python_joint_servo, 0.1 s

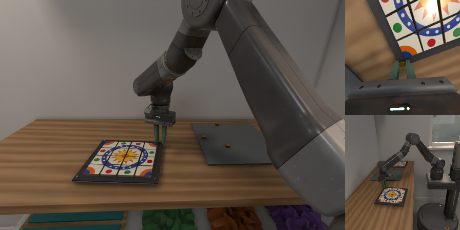R joints -32 54 64 0 62 55, 614 272 30, 0 0 -100, 38 92 -1, 17. Torso joints 456. Base. Camera -71 276 387, 94 -7 -34, -6 -100 3
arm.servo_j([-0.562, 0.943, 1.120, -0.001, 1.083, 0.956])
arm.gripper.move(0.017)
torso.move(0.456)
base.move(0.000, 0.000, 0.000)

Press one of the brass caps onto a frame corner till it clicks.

arm.servo_j([-0.561, 0.944, 1.116, -0.002, 1.086, 0.956])
arm.gripper.move(0.032)
